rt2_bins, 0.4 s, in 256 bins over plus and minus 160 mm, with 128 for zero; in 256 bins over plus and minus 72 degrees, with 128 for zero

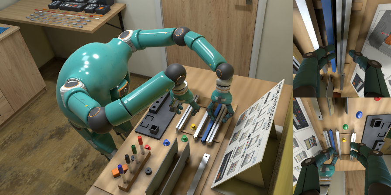R 560 -106 201, 1 24 -97, -100 1 -1, 39, tips 0 -29 146, 12 27 147, -12 27 147. L 653 41 54, 0 -22 -98, 100 0 0, 34, tips 0 26 146, 12 -27 148, -12 -24 146. Base. Camera 901 -824 980, -45 61 -65, 86 48 -14

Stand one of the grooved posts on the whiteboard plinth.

0 128 128 128 128 128 128 175 128 128 128 128 128 128 128 128 128 128 128 128 128 128 128 189 128 128 128 128 130 126 128 128 128 128 128 128
